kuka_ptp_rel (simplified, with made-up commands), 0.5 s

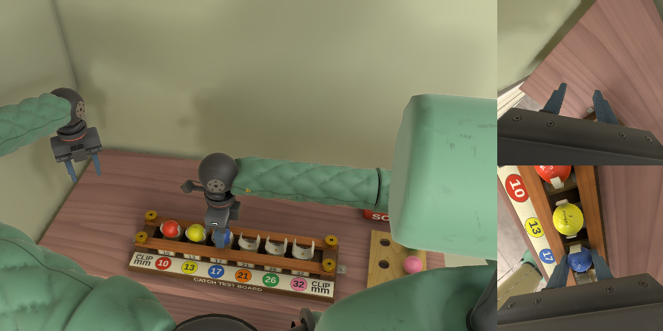R joints 62 5 -81 91 -119 95 7, 659 247 65, 0 0 -100, 97 -26 0, 41. L joints 100 61 -121 83 98 -68 -142, 827 588 140, 0 0 -100, 33 -94 0, 50. Torso joints 811. Base. Camera -148 223 1022, 74 -4 -67, -6 -100 -1

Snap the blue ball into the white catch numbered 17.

R: PTP_REL {A1 0.10, A2 -0.12, A3 -0.21, A4 0.07, A5 -0.34, A6 0.10, A7 0.27}
R: GRIP(53.8)
L: PTP_REL {A1 0.06, A2 0.06, A3 -0.01, A4 0.13, A5 -0.06, A6 0.00, A7 0.08}
